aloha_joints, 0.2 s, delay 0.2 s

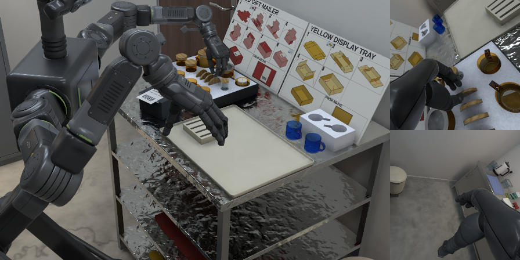R joints 110 63 -58 99 -96 107 -148, 428 -356 415, 0 0 -100, 100 0 0, 96, tips 15 -12 123, 21 106 124, 4 106 125, -13 107 122, -28 104 102. L joints 59 87 -62 66 125 -71 -73, 392 594 90, -1 1 -100, -72 70 1, 12, tips 16 -33 125, 24 -61 126, 7 -61 126, -9 -39 64, -21 -39 58. Torso joints 307. Base. Camera 550 -1325 1036, -10 84 -53, 99 12 0
[1.025, 1.514, -1.083, 1.160, 2.179, -1.239, -1.269, 0.13, 0.016, -0.033, 0.125, 0.024, -0.061, 0.126, 0.007, -0.061, 0.126, -0.009, -0.039, 0.064, -0.021, -0.039, 0.058, 1.926, 1.107, -1.011, 1.721, -1.680, 1.859, -2.584, 1.00, 0.015, -0.012, 0.123, 0.021, 0.106, 0.124, 0.004, 0.106, 0.125, -0.013, 0.107, 0.122, -0.028, 0.104, 0.102, 0.307, 0.000, 0.000, 0.000]

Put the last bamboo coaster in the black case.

[1.050, 1.522, -1.059, 1.172, 2.155, -1.275, -1.236, 0.29, 0.015, -0.023, 0.124, 0.024, -0.071, 0.125, 0.007, -0.071, 0.125, -0.010, -0.040, 0.065, -0.021, -0.039, 0.059, 1.926, 1.107, -1.011, 1.721, -1.679, 1.859, -2.584, 1.00, 0.015, -0.012, 0.123, 0.021, 0.106, 0.124, 0.004, 0.106, 0.125, -0.013, 0.107, 0.122, -0.028, 0.104, 0.102, 0.307, 0.000, 0.000, 0.000]
